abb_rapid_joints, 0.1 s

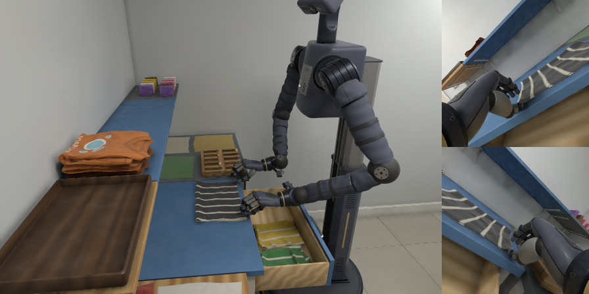R joints 12 22 -87 87 -73 -74 111, 394 -25 828, 69 4 -72, 72 8 69, 18, tips 15 31 124, 21 63 126, 4 63 125, -12 64 122, -27 66 109. L joints -29 26 -26 96 -109 -38 129, 372 230 828, 69 5 -72, -72 -1 -69, 18, tips 15 -30 124, 21 -64 125, 4 -64 125, -13 -64 121, -28 -66 109. Torso joints 845. Base. Camera 468 1232 1556, 0 -91 -41, -100 1 -2
T_ROB_R: MoveAbsJ [12.2,21.9,-86.8,86.9,-72.5,-73.7,110.7], vmax, fine, tool0;
T_ROB_R: g_MoveTo 17.8;
T_ROB_R: Set_thumb [15.2,30.5,124.3];
T_ROB_R: Set_index [20.8,63.3,125.6];
T_ROB_R: Set_middle [3.9,63.4,125.0];
T_ROB_R: Set_ring [-12.4,64.0,121.9];
T_ROB_R: Set_little [-27.3,65.5,109.3];
T_ROB_L: MoveAbsJ [-29.0,26.2,-25.9,96.2,-109.1,-38.0,128.6], vmax, fine, tool0;
T_ROB_L: g_MoveTo 18.5;
T_ROB_L: Set_thumb [15.4,-30.2,124.3];
T_ROB_L: Set_index [21.1,-63.6,125.3];
T_ROB_L: Set_middle [4.0,-63.7,125.0];
T_ROB_L: Set_ring [-12.8,-63.7,121.4];
T_ROB_L: Set_little [-27.8,-66.0,109.4];
Set_torso [844.5];
Set_base [0.0,0.0,0.0];

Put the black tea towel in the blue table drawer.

T_ROB_R: MoveAbsJ [11.7,22.1,-86.9,87.3,-72.9,-74.1,110.6], vmax, fine, tool0;
T_ROB_R: g_MoveTo 17.7;
T_ROB_R: Set_thumb [15.2,30.7,124.3];
T_ROB_R: Set_middle [4.2,64.0,125.5];
T_ROB_R: Set_ring [-12.4,64.1,121.9];
T_ROB_R: Set_little [-27.3,65.6,109.3];
T_ROB_L: MoveAbsJ [-29.7,26.3,-26.0,96.8,-109.1,-38.3,128.5], vmax, fine, tool0;
T_ROB_L: Set_thumb [15.2,-29.4,124.5];
T_ROB_L: Set_index [21.2,-64.0,125.1];
T_ROB_L: Set_middle [4.0,-63.8,125.0];
T_ROB_L: Set_ring [-12.8,-64.0,121.2];
T_ROB_L: Set_little [-27.4,-66.3,109.1];
